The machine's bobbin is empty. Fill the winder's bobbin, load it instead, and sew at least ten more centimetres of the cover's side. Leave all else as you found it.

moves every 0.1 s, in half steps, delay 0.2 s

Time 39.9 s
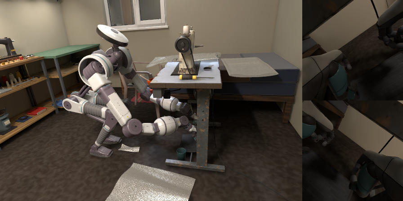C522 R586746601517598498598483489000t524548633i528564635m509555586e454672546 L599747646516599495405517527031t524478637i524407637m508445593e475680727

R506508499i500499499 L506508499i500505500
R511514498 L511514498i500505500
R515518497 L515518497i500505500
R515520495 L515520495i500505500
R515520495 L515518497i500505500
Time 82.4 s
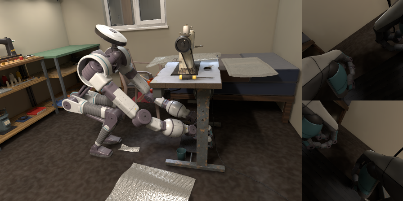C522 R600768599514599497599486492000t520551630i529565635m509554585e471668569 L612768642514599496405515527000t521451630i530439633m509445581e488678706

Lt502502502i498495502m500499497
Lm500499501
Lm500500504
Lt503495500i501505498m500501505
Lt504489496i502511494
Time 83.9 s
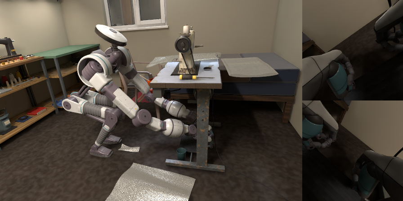C522 R600768599514599497599486492000t520550630i529565635m509554585e471668569 L613768642514599496405515527000t521452630i529434635m509445580e488677706

Lt504490497i499506496m500500496
Lt503495499i497500500m500500496
Lt503499501i499497501m500500497
Lt502502502i497495502m500499498
Li499497502m500500501
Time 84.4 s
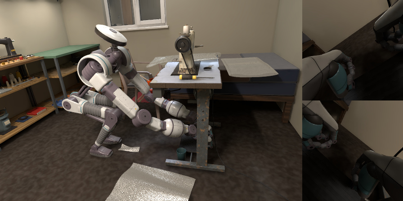C522 R600768599514599497599486492000t520551630i529565635m509554585e471668569 L612768642514599496405515527000t521451630i531438633m509445579e488678706

Lm500500504
Lt503495500i501505498m500501505
Lt504489497i502511494
Lt505486495i502513492m500500499
Lt504490497i498506496m500500496
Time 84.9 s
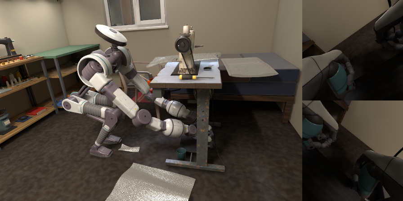C522 R600768599514599497599486492000t520551630i529565635m509554585e471668569 L613768642514599496405515527000t521452630i531437634m509445583e488678706

Lt503495499i497500500
Lt503499501i499497501m500500497
Lt502501502i498495502m500499498
Lt502501502m500499502
Lm500500504
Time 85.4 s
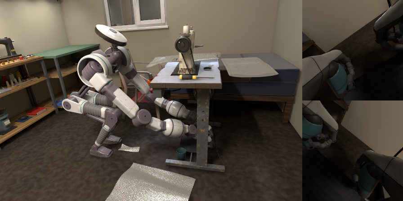C522 R600768599514599497599486492000t520551630i529565635m509554585e471668569 L612768642514599496405515527000t521451630i530436634m509445578e488678706

Lt503495499i501505497m500501505
Lt504489496i502511494
Lt504486495i502513493m500500499
Lt504490497i499506497m500500496
Lt503495499i497500500
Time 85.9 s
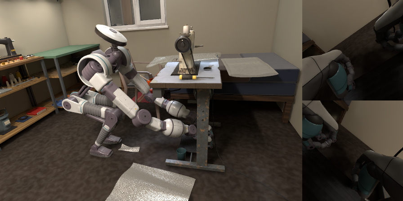C522 R600768599514599497599486492000t520551630i529565635m509554585e471668569 L612768642514599496405515527000t521450630i532440632m509445583e488678706

Lt503499501i499497501m500500497
Lt502501502i497495502m500499498
Lm500499501
Lm500500504
Lt502500502m500501505
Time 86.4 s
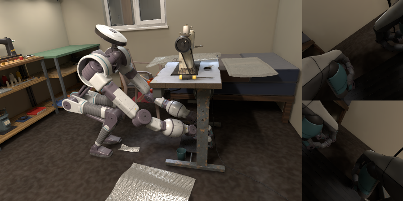C522 R600768599514599497599486492000t520551630i529565635m509554585e471668569 L613768642514599496405515527000t521452630i529435634m509445578e488678705

Lt503494499i501506497m500501504
Lt504488496i502512493m500500501
Lt504486495i502513493m500499498
Lt504491497i503506496m500500496
Lt503495499i501502499m500500496
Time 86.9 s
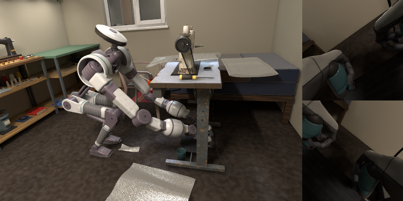C522 R600768599514599497599486492000t520551630i529565635m509554585e471668569 L612768642514599496405515527000t521451630i528438633m509445583e488678706

Lt502499501i499497501m500500497
Lt502501502i497495502m500499498
Lm500500502
Li500499501m500500504
Lt503494499i501506497m500501505
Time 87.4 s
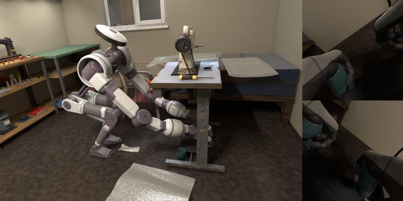C522 R600768599514599497599486492000t520551630i529565635m509554585e471668569 L613768642514599496405515527000t521452630i529435634m509445578e488678706

Lt504488496i502512493m500500502
Lt504486495i502513492m500500499
Lt504491498i503507497m500500496
Lt503495499i501502499
Lt502500501i499497501m500500497
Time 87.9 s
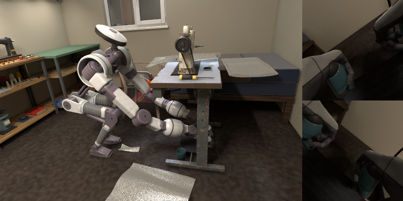C522 R600768599514599497599486492000t520551630i529565635m509554585e471668569 L612768642514599496405515527000t521451630i530438633m509445581e488678706

Lt502501502i497495502m500499498
Lm500499502
Lt502498501i500501500m500500505
Lt503492498i501508496
Lt504486495i502513492m500500501
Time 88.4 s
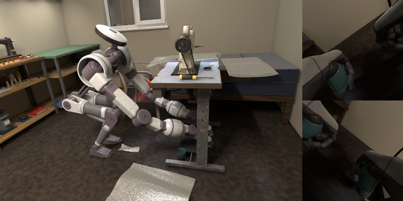C522 R600768599514599497599486492000t520551630i529565635m509554585e471668569 L613768642514599496405515527000t521452630i529434635m509445581e488678706

Lt504488496i501510494m500499497
Lt503493498i501504497
Lt503497500i501500500m500500497
Lt502501502i500496502m500499497
Lt502502502i500496502m500500499
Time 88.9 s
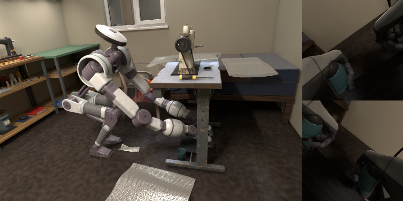C522 R600768599514599497599486492000t520551630i529565635m509554585e471668569 L612768642514599496405515527000t521451630i529438633m509444580e488678706

Li500498501m500501503
Lt503498501i501502499m500502506
Lt503491498i501509495
Lt505486495i502513492m500500501
Lt504488496i501510494m500500497
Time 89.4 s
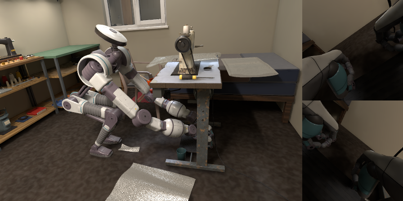C522 R600768599514599497599486492000t520551630i529565635m509554585e471668569 L613768642514599496405515527000t521452630i530435634m509445582e488678706

Lt503493498i501504498
Lt503497500i501500500m500500497
Lt502501502i500496502m500499497
Lm500499499
Lt502501502i500498501m500500503
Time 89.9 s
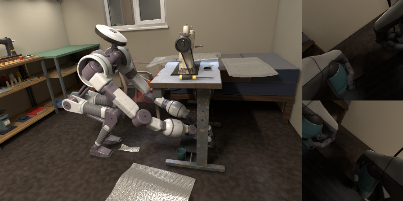C522 R600768599514599497599486492000t520551630i529565635m509554585e471668569 L612768642514599496405515527000t521451630i529437633m509445579e488678706

Lt503498501i501502499m500501505
Lt504492498i502508496
Lt504486495i502513492m500500501
Lt504488496i501510494m500499497
Lt503493498i500504497m500500496
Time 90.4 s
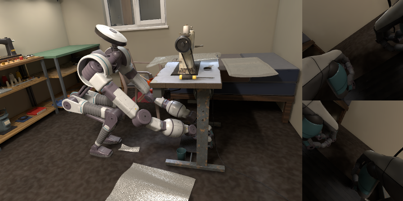C522 R600768599514599497599486492000t520551630i529565635m509554585e471668569 L612768642514599496405515527000t522451630i530437633m509446583e488678706

Lt503497500i501500500m500500497
Lt502501502i500496502m500499497
Lt502502502i500496502m500499500
Li500498501m500500503
Lt503498501i501502499m500501505
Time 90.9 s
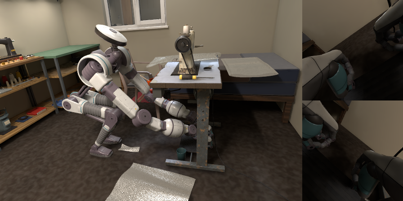C522 R600768599514599497599486492000t520550630i529565635m509554585e471668569 L613768642514599496405515527000t521452630i529435634m509444578e488678706

Lt504491498i502509495m500501504
Lt504486495i502513492m500500501
Lt504487495m500499497
Lt503491497i500505497m500500496
Lt503496500i501501500m500500497
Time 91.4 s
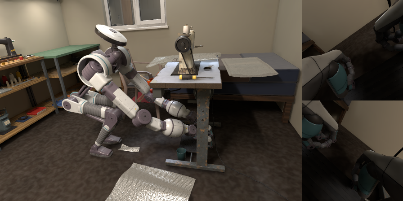C522 R600768599514599497599486492000t520551630i529565635m509554585e471668569 L612768642514599496405515527000t521451630i529438633m509445583e488678706

Lt503500502i501497502m500499497
Lt503502502i500496502m500499499
Lm500500502
Lt502501502m500501505
Lt503496500i500504498m500501505
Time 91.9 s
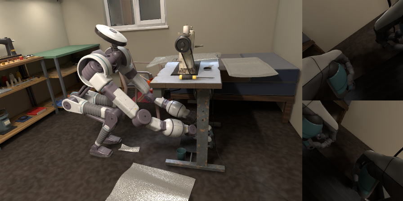C522 R600768599514599497599486492000t520550630i529565635m509554585e471668569 L613768642514599496405515527000t522452630i529435635m509444578e488677706

Lt503490497i501510494
Lt504486495i502513492m500500499
Lt504489497i501508496m500500496
Lt503494499i500503499
Lt503498501i499498501m500500497
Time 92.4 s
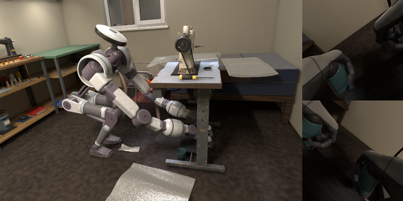C522 R600768599514599497599486492000t520551630i529565635m509554585e471668569 L612768642514599496405515527000t521451630i531438633m509445581e488678706

Lt502502502i496495502m500499497
Lm500499500
Lm500500504
Lt502498501i500501500m500501506
R491560486 L494556509t503492498i501507496
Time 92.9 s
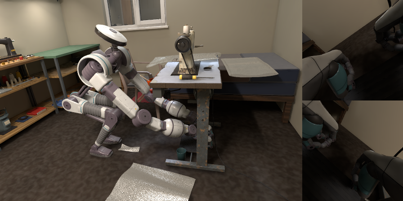C522 R600768599514599497599486492000t520550630i529565635m509554585e471668569 L613767642514599496405515527000t521452630i529435635m509444579e488677706

R487550487 L491546510t504487495i502512493m500500501
R484534488 L487532511m500500497
R480514491 L483512512t503493498i502505497
R475494494e456522459 L476494513t503498500i502501499m500500496e468512540
R468476496t503498501i501496498e453518446 L470476515t503495498i502505497m500500497
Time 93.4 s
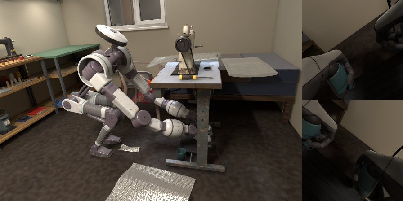C522 R599766599514599498599486491000t521553630i528566635m509554585e468669564 L611765643515599496405516527000t522450630i528436633m509445581e486679709

R461456501501502494500t503504498i502491495e450518441 L461458515t503491495i501511494m500499498
R456424512t503508496i502490494m500500497e449514436 L460426511t502492495i501509495m500499498
R456416512t502504499i501495497m500500496 L460420511t502496497i502504497m500499497
R460432511t502499501i498500500 L465436510t501500500i500499500m500499497
R473456508t501497501i497503501m500500496 L474460506t501505502i496494503
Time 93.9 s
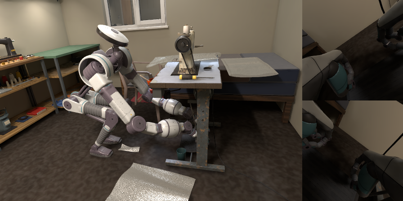C522 R589752600518598498598482489000t522551631i533563634m509554583e456673550 L602752646517598495405518527000t522449630i534438632m509444577e477680723

R486478505m500501499 L489478502m500500503
Rm500500502 L498494501m500501506
Rt501501500i500498499m500500504 Lt501496498i501505498m500502507
Rt501507497i501493496 Lt502489495i502511494
Rt502513493i502487492m500501500 Lt502486493i501514492m500500501
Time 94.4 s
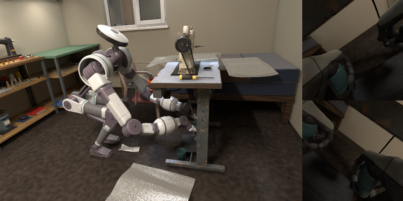C522 R586746601518598498598482490000t523548632i530566635m509555582e453673546 L599747647517598495405518527000t523454632i530432635m509444580e475680727

Rt502509495i501491494m500500496 Lt502490495i498509494m500499497 B495497508
Rt502504498i502496498 Lt502494498i499504498 B485492523
Rt501499500i500501500m500500497 Lt502499500i502501500m500500497 B473485542
Rt500496501i496505502m500501497 Lt501504501i500496502m500499497 B463479557
Rm500501500 Lt500504501m500500499 B456475566
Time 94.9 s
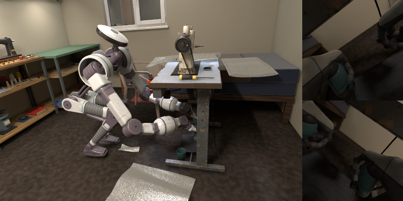C522 R584747609517598499598483493000t523551631i533563633m509555580e454673550 L595747655517599496404517523000t523450631i530436633m509444580e465680731

R500498500m500500503 Lm500501503 B454474571
Rt501505498i500495497m500499505 Lt501495498i501505497m500501505 B455474569
Rt502511495i501489494 Lt502488495i502511494 B460477563
Rt503514493i502487492m500500499 Lt503486493i502513492m500500501 B467481551
Rt502508496i500493496m500500496 Lt502492496i499507496m500500497 B478487535
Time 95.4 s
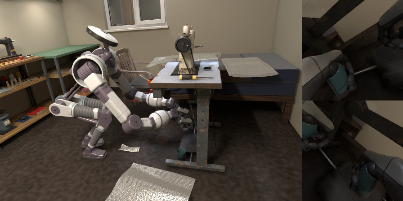C522 R564746653517598503597482516000t523549631i530564633m509555582e451673566 L564746700517598500402517500000t524451631i531436634m509445582e419680745

Rt501503499i499497499 Lt502496499i499503499 B490494516
Rt501499501i500501501m500501497 Lt501501501i500499501m500500497
Rt500496501i497504502m500501498 Lt500503501i497496502m500499497
Rm500500501 Lt500503501m500500501
Rm500499504 Lm500500504
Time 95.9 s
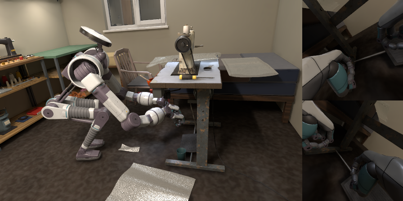C522 R554746667517598504595482524000t522549631i530565634m509556578e450673569 L551747714518598501402518492000t523451631i530435634m509445579e407680746

Rt501505498i500495497m500499506 Lt501495498i501505497m500501506
Rt502512495i501489494m500500503 Lt502489495i502511494m500500503
Rt503514493i502487492m500501500 Lt502486493i502513492m500500499
Rt502509496i500493496m500500496 Lt501492496i499508496m500500496
Rt502504498i499497498m500500496 Lt502497498i499503498
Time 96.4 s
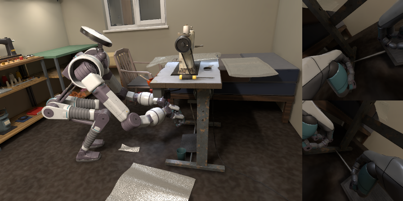C522 R555746667517598504595482524000t523551631i533562633m509555583e450673569 L551747714517598501402517492000t523449631i533437633m509445583e407680746

Rt501499500i500501500m500500497 Lt501501500i500499500m500500497
R500494490501498502500t500497500i497504501 L501492494496500501500t501503500i498497501
R499480469507494506500t500491502i498509502m500499505 L507478481489500502500t500508501i498492501m500501504
R499464442514488510500t500484502i498516502m500498509 L512456466481500504500t500515503i498484502m500499509
R499450418521484515500t501484502i498518501m500498510 L518440451472500506500t500515502i497482501m500500509
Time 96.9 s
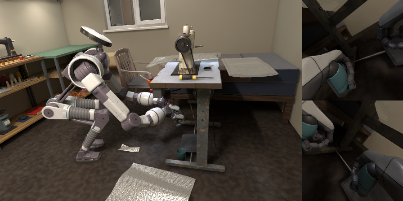C522 R554746666516599505595483525000t522548631i530566634m509555579e450672566 L551746714517599500402517492000t523452631i530434634m509445578e407680746

R497440401523482516500t501490500i498512500m500501508e513436367 L522430444468498507500i498489500m500500508
R492436395525482514500t501497500i498504500m500501506e506428362 L525428440466498506500t501503500m500501506
R484440395525484508500m500501503e493430367 L525428438464500506500i499500500
R478444396524488504500i499499500e479432374 L525430440464502506500t500499500i499501500
R471446396523492497500t500501500e462440382 L527430441464502504500t500499500
